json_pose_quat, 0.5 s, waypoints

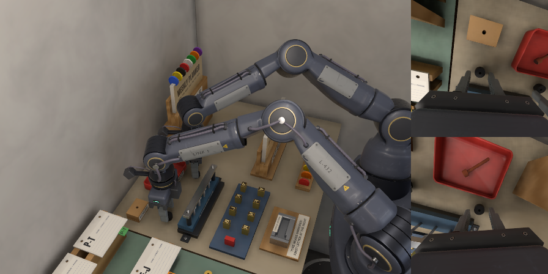R 601 -26 36, 0 0 -100, 33 -94 0, 43. L 620 154 36, 0 0 -100, 10 -100 0, 40. Base. Camera 247 808 962, 27 -70 -66, -94 -33 -3
{"right": {"position": [0.601, -0.026, 0.036], "rotation": [0.001, -0.986, -0.167, 0.002], "gripper": 0.043}, "left": {"position": [0.620, 0.154, 0.036], "rotation": [0.001, 0.999, 0.049, -0.001], "gripper": 0.040}, "base": [0.000, 0.000, 0.000]}

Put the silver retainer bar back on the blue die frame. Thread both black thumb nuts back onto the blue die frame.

{"right": {"position": [0.600, -0.025, 0.016]}, "left": {"position": [0.619, 0.152, 0.016]}}
